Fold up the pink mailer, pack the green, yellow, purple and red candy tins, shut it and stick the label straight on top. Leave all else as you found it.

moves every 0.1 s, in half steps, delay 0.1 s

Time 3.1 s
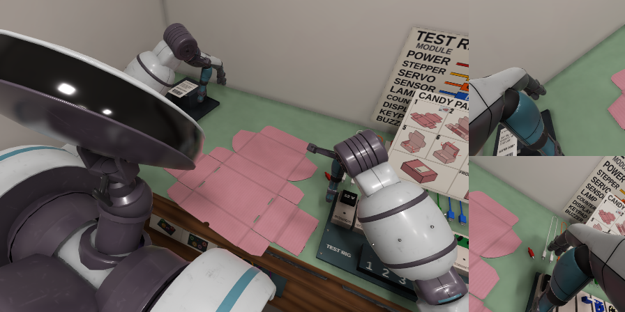C545 R578658383500600501553499585119t521486652i530630654m506630655e609652266 L478648486500600501447500415119t521513652i530370654m506370654e382664426

hold
R500496500e502490499 L500496500
R500486500e506472494 L500486500e504490499
R500472500e508454491 L500472500e508480498
R500460500e506444492 L498460501e507470496
R500452500e504438492 L498452501e507460496
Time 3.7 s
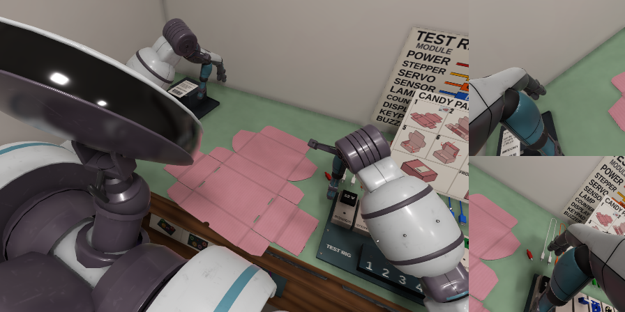C545 R578652384500600501553499585119t521486652i530630654m506630655e610644265 L478642486500600501447500415119t521513652i530370654m506370654e384659426

R500444500502500499500e504434494 L500444500502500499500e508454499
R500446500e503440495 L502446499e506456500
R500454500e501448496 L501454497e506458498
R500458500e501450496 L502458499e503460497
R500462500e500452494 L500460500e503460497
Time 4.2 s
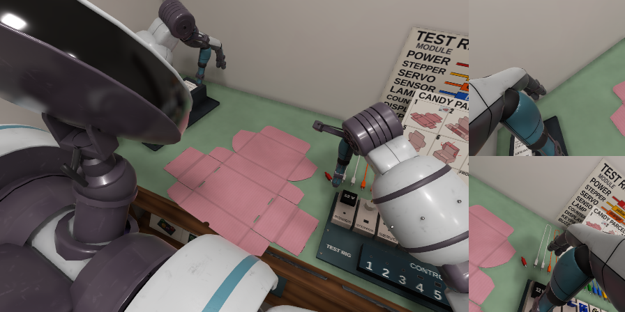C545 R578639384501600501553498585119t521486652i530630654m506630655e611628264 L478628486500600501447501415119t521513652i530370654m506370654e385647425

R500460500e499454496 L500460500e503460495
R502458499e499452496 L500458500e503458495
R502456499e498450494 L500456500e501458496
R500458500e498450494 L500458500e501458496
R498460501e498450494 L500460500e500458494
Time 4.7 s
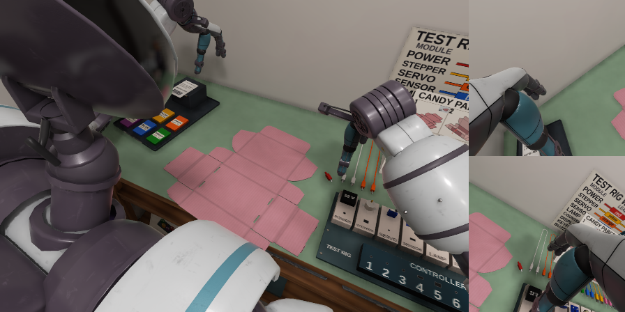C545 R578627384501600501553498585119t521486652i530630654m506630655e610614262 L478616486500600501447501415119t521513652i530370654m506370654e386636424

R500460500e498450492 L500460500e501458491
R500456500e498446492 L500456500e501456491
R499458498e498446492 L500458500e501456491
R499466498e495450491 L500468500e501460489
R502476499e494454487 L500478500e499466484
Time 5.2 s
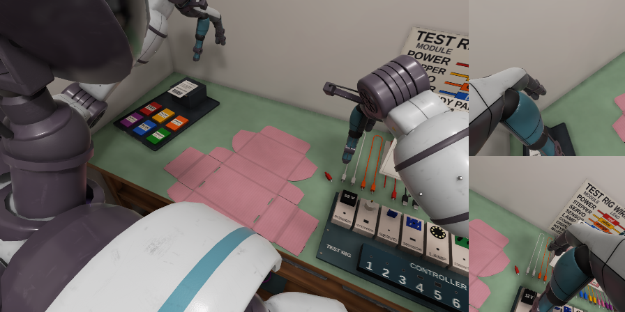C545 R578616383501600501553499585119t521486652i530630654m506630655e609600261 L478605486500600501447501415119t521513652i530370654m506370654e386624422

Re494464487 L500492500498500501500e499476484
R500502500498500501500 L500506500e499494490
hold
R501500502
hold
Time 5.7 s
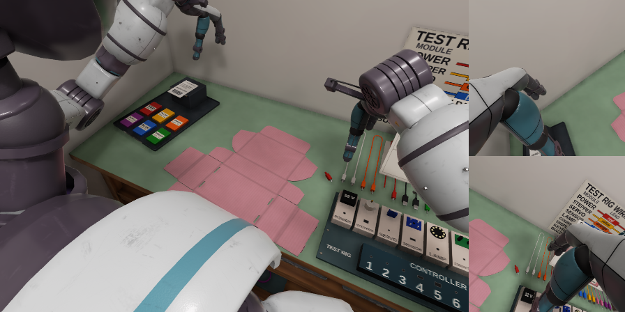C545 R578616384500600500553500585119t521486652i530630654m506630655e609596259 L478605486500600500447500415119t521513652i530370654m506370654e386621420

hold
B498499500
B491496502
B479490506
B466483510
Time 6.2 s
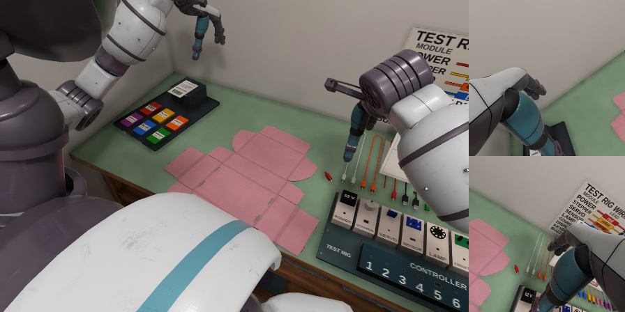C545 R577616382500600500552500585119t521486652i530630654m506630655e608596256 L476606483499600500448499415119t521513652i530370654m506370654e385621415

B456478513
R498492486 B449474514
B447473514
B449474514
B454477513
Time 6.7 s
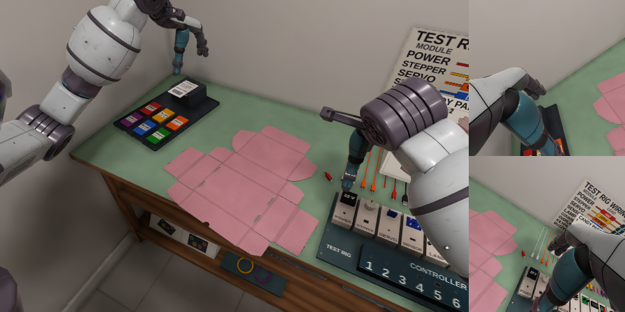C545 R569615356500600501548499588119t521486652i530630654m506630655e607596235 L463604453500600501452501412119t521513652i530370654m506370654e375621382

B463481511
B474487508
B487494504
hold
hold
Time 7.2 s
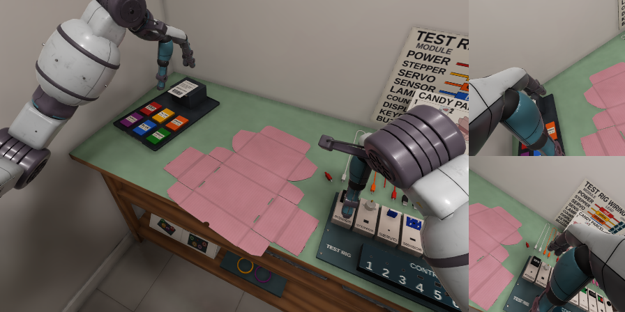C545 R565615345500600501545499589119t521486652i530630654m506630655e606596225 L457604439500600501455501411119t521514652i530370654m506370654e371621366

hold
hold
hold
hold
hold
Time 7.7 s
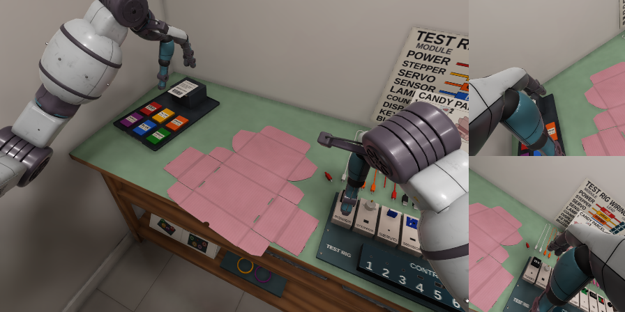C545 R566615346500600501545499589119t521486652i530630654m506630655e606596226 L458604440500600501455500411119t521514652i530370654m506370654e371621367

hold
hold
hold
E494491
E482473
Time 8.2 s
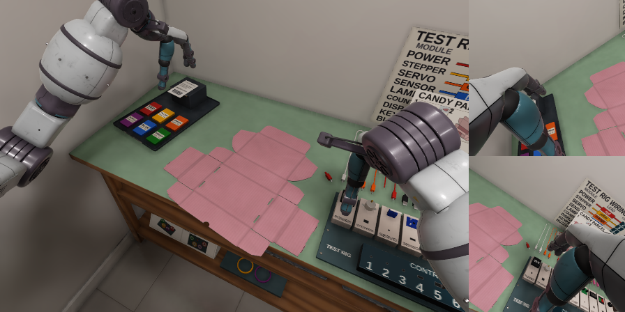C545 R566615347500600501545499589119t521486652i530630654m506630655e606596226 L458605440500600501455500411119t521514652i530370654m506370654e371621367

E470456
E470454
hold
hold
hold
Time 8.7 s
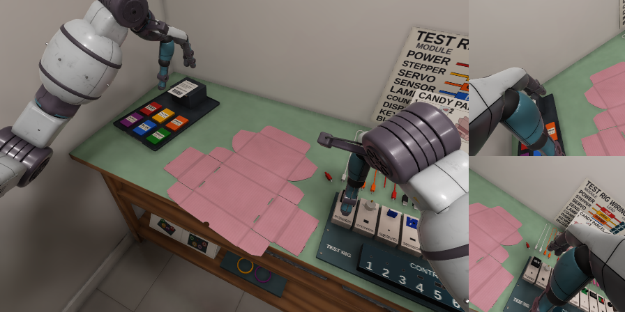C545 R566615347500600501545499589119t521486652i530630654m506630655e606596226 L458605440500600500455500411119t521514652i530370654m506370654e371621367

hold
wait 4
R498502501
R496504501500500504500
R494508500498500507500
R492510501499500509500
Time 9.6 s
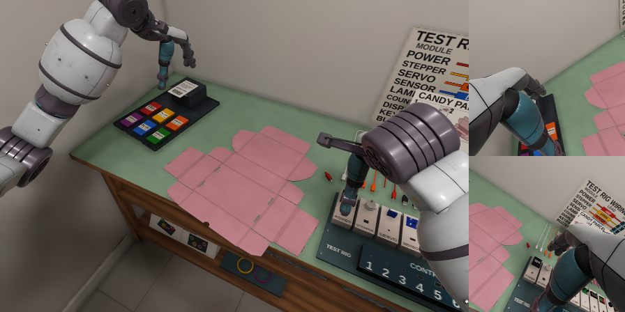C545 R565616347498600500545501589119t521486652i530630654m506630655e606596226 L458605440500600501455500411119t521514652i530370654m506370654e371621367

R486512503499500513500
R484514502497502516500e500500500
R480516503496502519500e501500497
R478516504496502523500e499504498
R474516505497502527500e497508499
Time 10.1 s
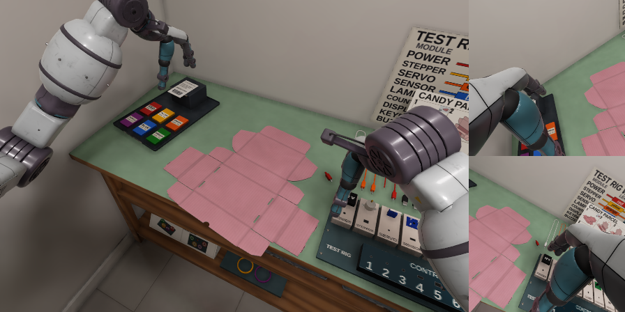C545 R560620347484599498545509589119t521486652i530630654m506630655e606597226 L458605440500600501455500411119t521514652i530370654m506370654e371621367

R472518504496504529500e499508496
R469518503495504532500e497508497
R468516506494506534500e497510497
R464512507495508538500e497510497
R464510507494508541500e498512494 L500502500
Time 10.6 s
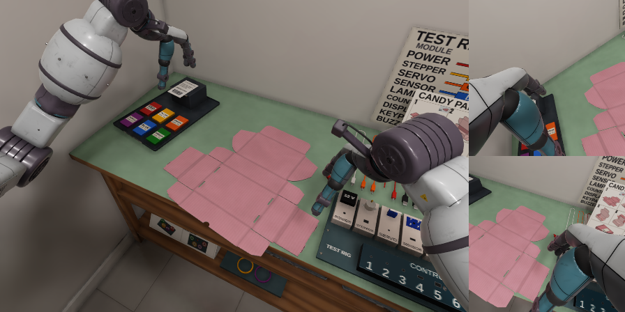C545 R550624349456589494544527586119t521486652i530630654m506630655e605600225 L458605440500600501455500411119t521514652i530370654m506370654e371621367

R465506509493510543500e497512497
R466500511492514548500e496512495
R468494512491516550500e496514495
R471490515490516553500e496514495
R477486519488518554500e494514496
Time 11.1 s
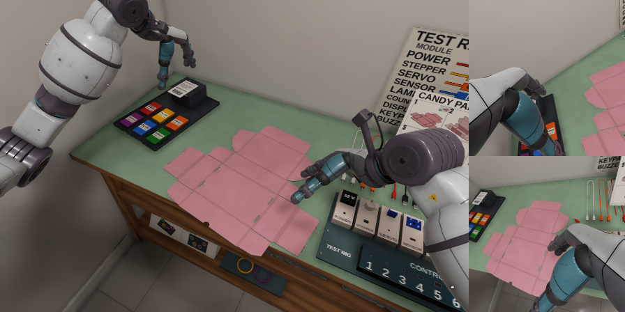C545 R539623351421562495536552578119t521486652i530630654m506630655e604603224 L458605440500600500455500411119t521514652i530370654m506370654e371621367

R483478523489522556500e493514494
R491476527488524558500e495516491
R502474529485526561500e495518493
R513470534483528562500e495516493
R526470539483528562500e493516494
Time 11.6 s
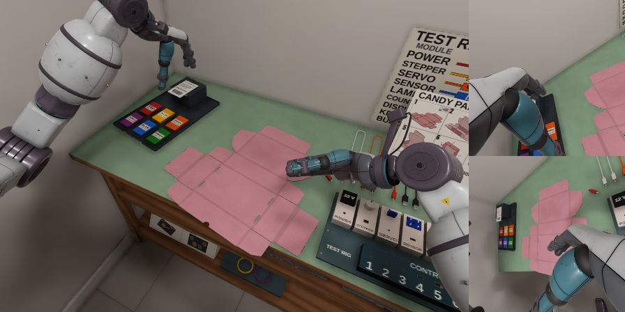C545 R535614359401512510515576563119t521486652i530630654m506630654e603607223 L458605440500600501455500411119t521514652i530370654m506370654e371621367

R540470543482530565500e493518492
R553476544479532568500e492518490
R565482546479534568500e492520490
R578486548479536568500e493518492
R584498547477536569500e493520492
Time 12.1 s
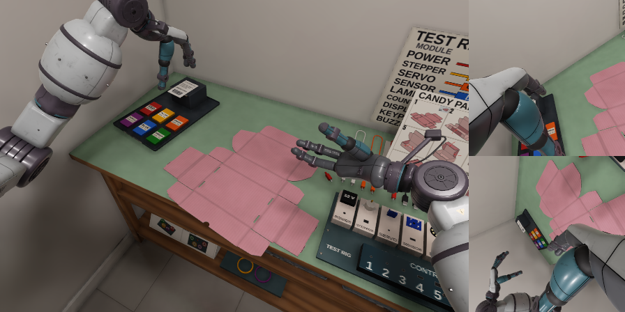C545 R550605373419458540480586548119t521486652i530630654m506630654e601612222 L458605440500600501455500411119t521514652i530370654m506370654e371621367

R587504550477536569500e490520497
R584514552479534568500e489522504
R572522554480534565500e489522511
R554538559477534564500e487524518
R532550563476534560500e485526527
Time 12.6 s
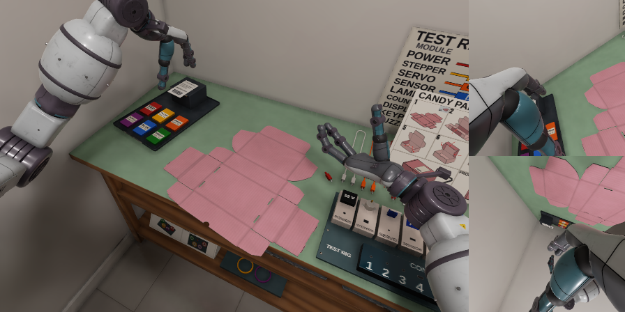C545 R574607389472435570443570543119t521486652i530630654m506630654e598618224 L458605440500600501455500411119t521514652i530370654m506370654e371621367

R506562566474532555500e484524536
R481574567468528551500e483522545
R462584564462524546500e482520549
R450592553459522543500e483516551
R450596543455518540500e484510549
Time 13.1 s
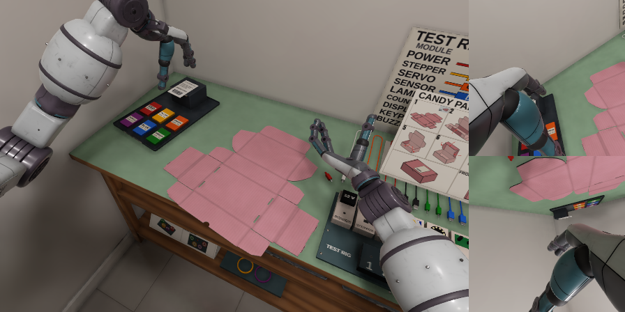C545 R575627407521456587425550543119t521486652i530630654m506630654e593624236 L458605440500600501455500411119t521514652i530370654m506370654e371621367

R454602532450516543500e486506548
R469596520452516544500
R488588507453518546500e495496532
R500578500456518547500e497492527
R508570493458518548500e498490524
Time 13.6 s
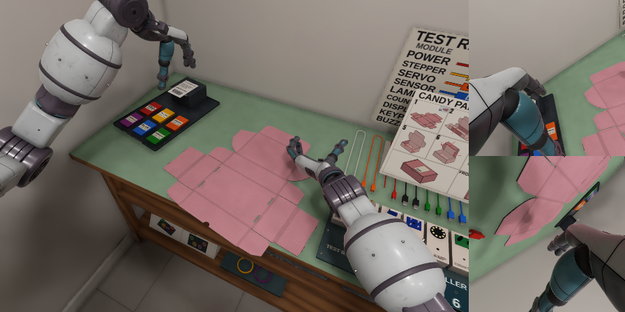C545 R568655413543509590414534538119t521486652i530630654m506630654e590626246 L458605440500600501455500411119t521514652i530370654m506370654e371621367

R512562487461518549500e501490519
R513552482461518549500e499490515
R507544480463518548500e499492515
R504534481466518547500
R499532479468518546500
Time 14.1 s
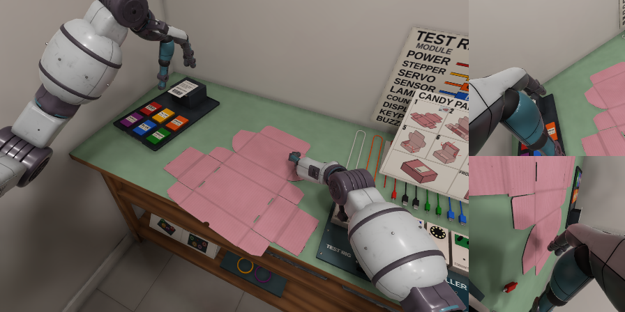C545 R570672408541559570411508545119t521486652i530630654m506630654e589624250 L458605440500600501455500411119t521514652i530370654m506370654e371621367

R494522479470516546500
R489516476471512543500
R483510479473510542500e502492510
R482504481474510540500e502492510
R483498483477508536500e499494509
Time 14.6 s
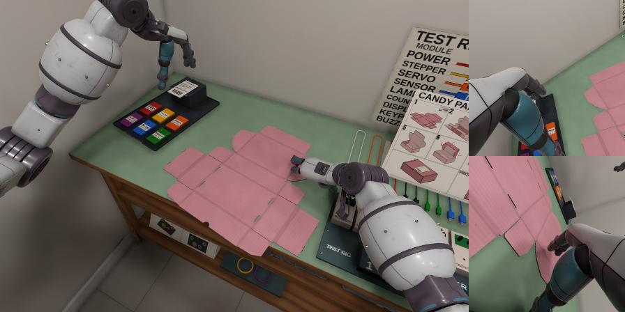C545 R566679401518587546419487557119t521486652i530630654m506630654e589623252 L458605440500600501455500411119t521514652i530370654m506370654e371621367

R481494484479508536500e499496509
R481488484480506533500e499496509
R482488486482504530500e498498507
R483484489485504529500e498496507
R483486489487504526500e498498507
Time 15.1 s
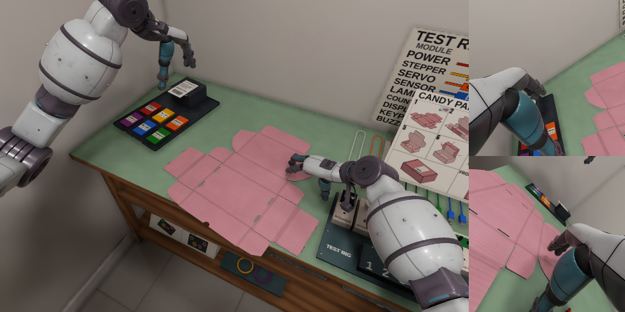C545 R560676395491596528429474565119t521486652i530630654m506630654e589622254 L458605440500600501455500411119t521514652i530370654m506370654e371621367

R486484490488502524500e498498507
R488486492488500519500e500498506
R491486493491500516500e500498504
R491486493493502515500e499500503
R492486497494502513500e499498503
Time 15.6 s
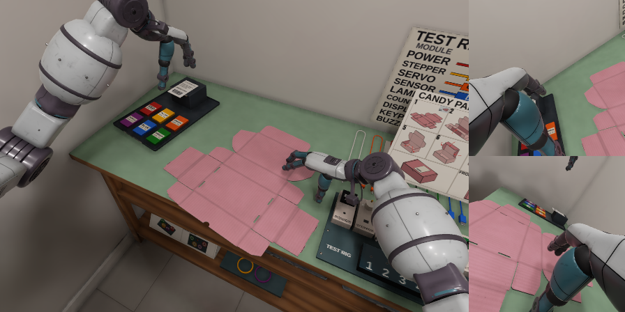C545 R556672392473594519436468569119t521486652i530630654m506630654e589621255 L458605440500600501455500411119t521514652i530370654m506370654e371621367

R494492496495500508500
R497496497496500506500
R500496500
hold
hold
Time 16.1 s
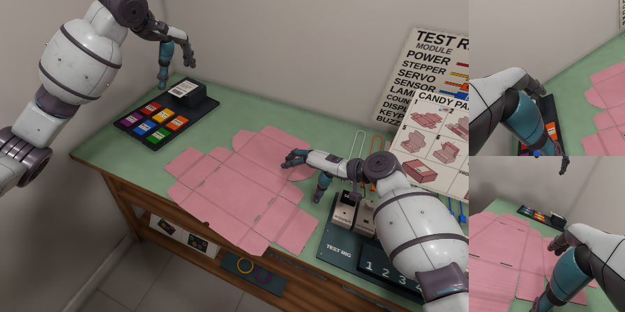C545 R554670392467593515438466571119t521486652i530630654m506630654e589621256 L458605440500600500455500411119t521514652i530370654m506370654e371621367

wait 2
Li498500500m500510500
Li496500500m500537493
Li493500499m501565468
Li494500499m502562450
Lm503537448
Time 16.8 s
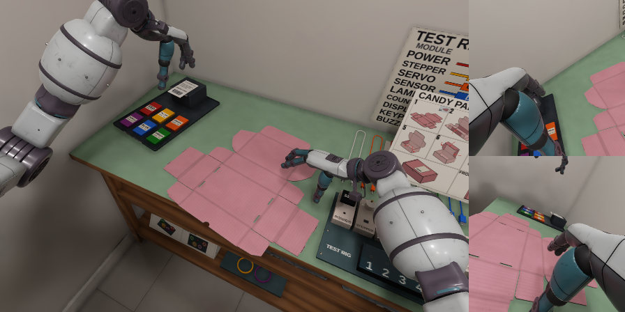C545 R554670392467593515438466571119t521486652i530630654m506630654e589621256 L458605440500600501455500411096t521514652i525371653m505423636e371621367

hold
Li499500500m501502488
Lm500501496
Lm500500498
hold
hold
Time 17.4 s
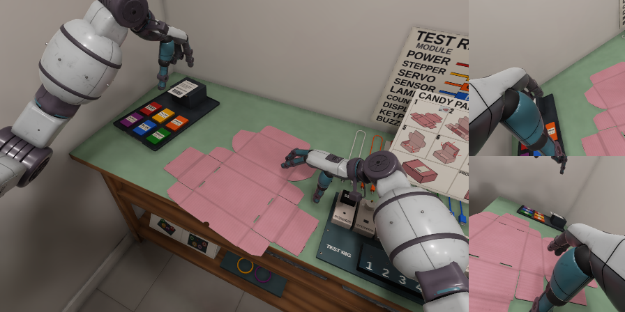C545 R554670392467593515438466571119t521486652i530630654m506630654e589621256 L458605440500600501455500411086t521514652i522371653m508445593e371621367

hold
Ri499500500m500494500
Ri496500500m500465495
Ri494500499m501435471
Ri493500499m502436449
Rm503461446
Rm502487466
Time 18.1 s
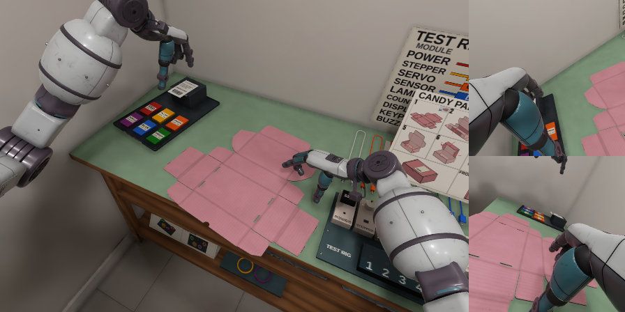C545 R554670392467593515438466571088t521486652i523629653m507561616e589621256 L458605440500600501455500411086t521514652i522371653m508445593e371621367

hold
Rm500499496
hold
hold
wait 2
R499530498t500501500i500495502 L513522489500514500500t500499500i500505501
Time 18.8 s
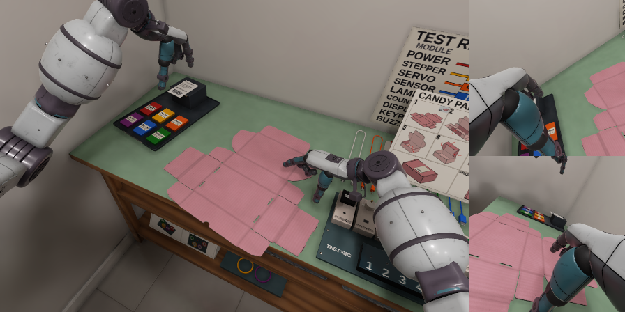C545 R554670392467593515438466571086t522486652i522630653m508554593e589621256 L458605440500600501455500411086t521514652i522371653m508445593e371621367

R500556494501500502500t500504501i500489502 L525544476500530500500t500496501i500511502
R498546494t500507501i500486502 L530556472500536500500t500493501
R500512500t500509501i500486500 L531550473499536498500t500491501
Rt499512501i499489500 L531552473499536498500
Rt499515501i499490500 L531554473499534498500t500497501i500503501
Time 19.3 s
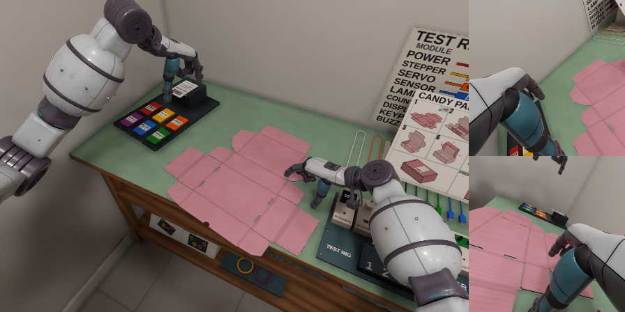C545 R555677391467593515438467571073t522491652i522613655m508554593e587624255 L465616434500600501432500427072t522505653i522381655m508445593e369628362

Rt500515501i500490495 L531554473499534498500t500493501i500509501m500500498
Rt500513500i501490490 L531554473500536500500t500498500i499500500m501500500
Rt500511499i500496495 L531552473500536500500i500497499
Rt500510493i500498495 L530552472497536499500m500500501
R500500500t501508495i500497498 L530552472497534499500
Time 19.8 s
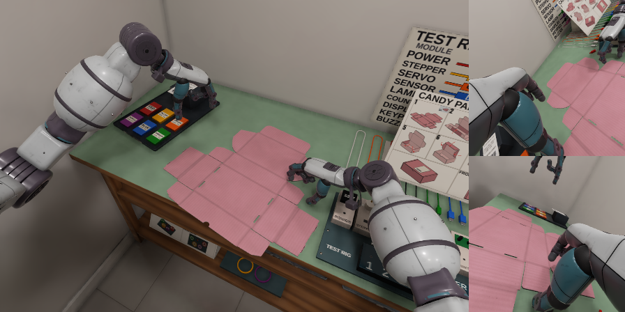C545 R554678391467593515438466571046t522511653i522599648m508554593e587625256 L473631427499600501411500454067t522501654i521383655m509445593e370633358

Rt500512501i502486495m500500497 L531552473499534498500
Rt500497502i500501499m501500500 L530552472500536500500
Rt500499495m500500501 L530554472500536500500
Rt500505495i500501500m500499500 L530552472499534498500
Rt501516494i502487497m500500496 L530554472497534499500
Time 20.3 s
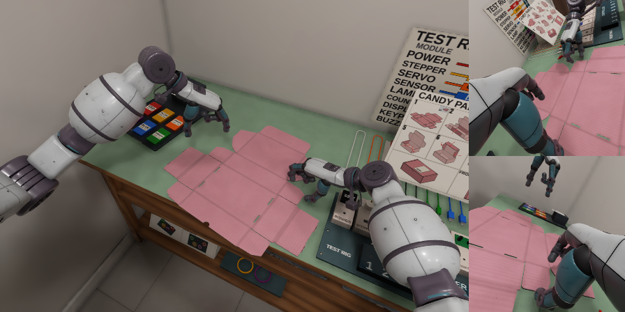C545 R554678391466593516438466571038t522517648i522597645m509554593e587625256 L481646419500600501401500486068t522502653i522382654m508445593e374637356

Rt500500498i500501500m499500500 L531552473498536501500
Rt500494497i499507501m500500502 L531550473500536500500
Rm500500503 L530550472500534500500
L530550472500534500500
L532546471500534500500
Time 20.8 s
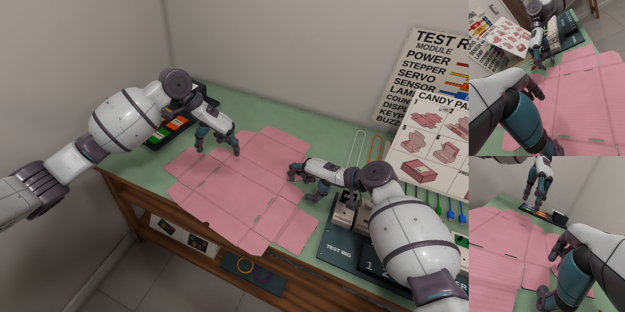C545 R554678391466593516438466571037t522519643i522598645m509554593e587625255 L489660411500600500402500520068t522502653i522382654m508445593e381640356

L529544474500532500500
L521538477498526501500
L513534484498516501500
L506546493
L501556497
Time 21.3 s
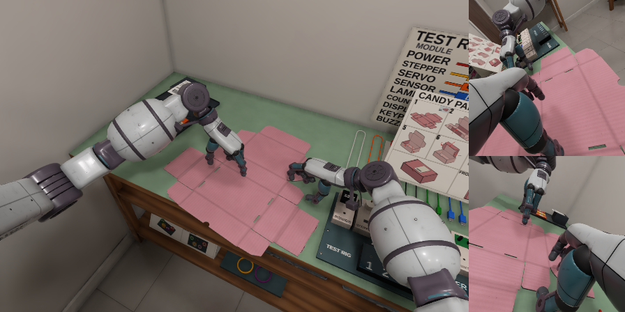C545 R554678391466593516438466571038t522518643i522598645m509554593e587625256 L495671406500600500409500542068t522502653i522382654m508445593e387642355

L499540498
L500512500
L501500502502500499500
L498500501
L498502501
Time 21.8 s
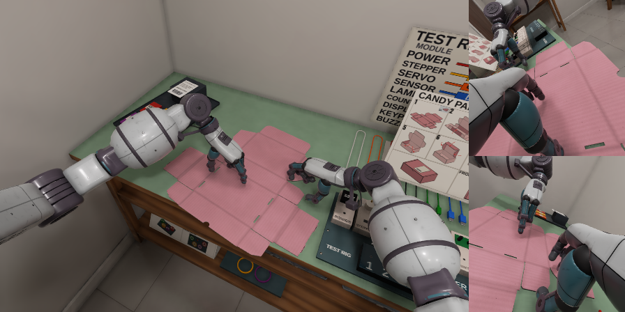C545 R554678391466593516438466571038t522518643i522598645m509554593e587625255 L496678406500600500409500542068t522502653i522382654m508445593e387644353

L500510506
L504522511
L504522509
L501516504
L500514500
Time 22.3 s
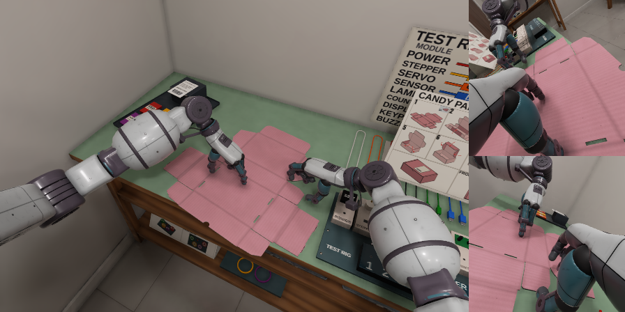C545 R554678391466593516438466571038t522518643i522598645m509554593e587625255 L496682407500600500409500542068t522502653i522382654m508445593e389644353

L497518499t499500500
L497524499t499500500
L498530501
L498536501t499500500
L498540501
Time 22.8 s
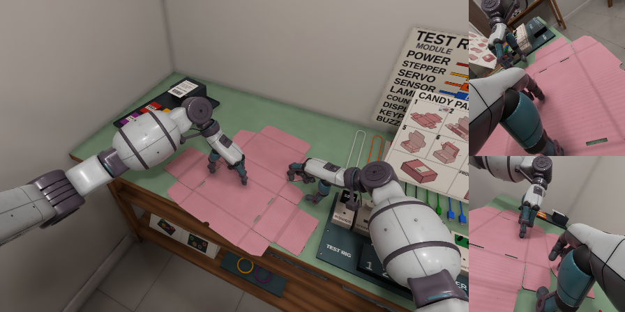C545 R554678390466593516438466571038t522518643i522598645m509554593e586625256 L496682407500600501409500542069t522503653i521382654m508445593e389644353

hold
Li500500501
Lt499499500
hold
R502502506
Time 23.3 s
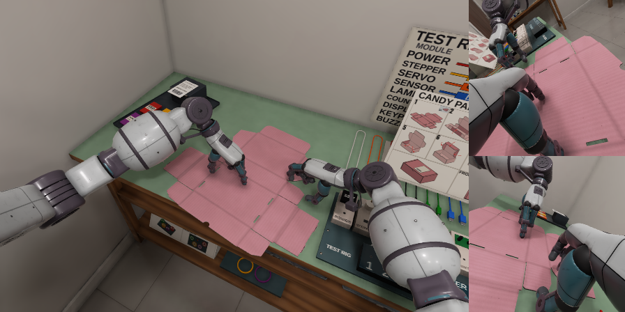C545 R554678390466593516438466571038t522518643i522598645m509554593e586625255 L496682407500600501409500542069t522503653i521382655m508445593e389644353

R498510507 L498542501
R495518508 L498544501i501499499
R497520508499500498500
R500516506 Lt499498501
R503512507
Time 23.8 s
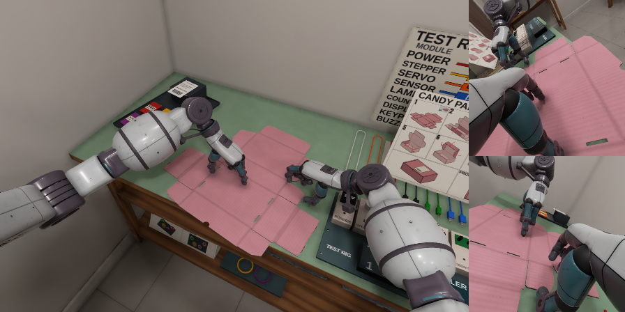C545 R553681390467593516438466571038t522518643i522598645m509554593e585626256 L496682407500600501409500542069t522503653i521382654m508445593e389644353

R501510508 Li501499500
R499508509
R497510510
R493510511 Lt499497500
R492510512t500500501
